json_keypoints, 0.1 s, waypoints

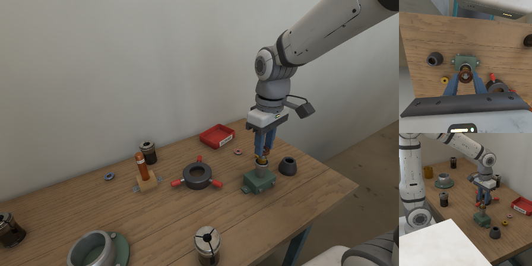R 389 -28 145, -1 0 -100, -26 97 1, 34. Base. Camera 67 271 468, 79 -28 -54, -38 -92 -7
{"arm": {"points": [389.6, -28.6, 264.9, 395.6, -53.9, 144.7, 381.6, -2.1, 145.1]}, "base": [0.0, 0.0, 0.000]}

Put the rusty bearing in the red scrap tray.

{"arm": {"points": [390.1, -28.2, 284.9, 391.0, -37.9, 164.8, 386.1, -18.2, 164.9]}, "base": [-0.5, 0.0, 0.000]}
